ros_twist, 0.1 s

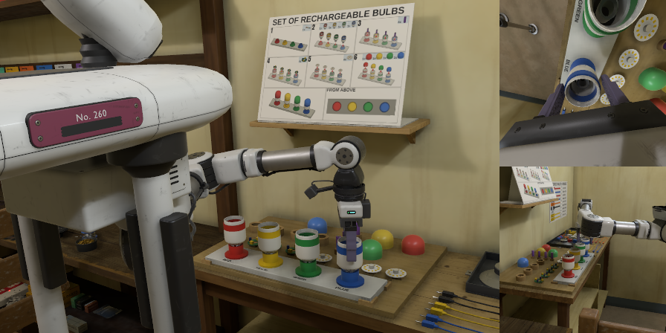R 661 -169 914, 0 0 -100, 87 49 0, 68. Base. Camera -325 -634 1378, 78 58 -23, 58 -81 -6

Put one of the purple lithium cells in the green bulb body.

twist: {linear: {x: 0.000, y: 0.000, z: 0.105}, angular: {x: 0.00, y: 0.00, z: 0.08}}
gripper: {position: 0.068}
cmd_vel: {linear: {x: 0.000, y: 0.000}, angular: {z: 0.00}}
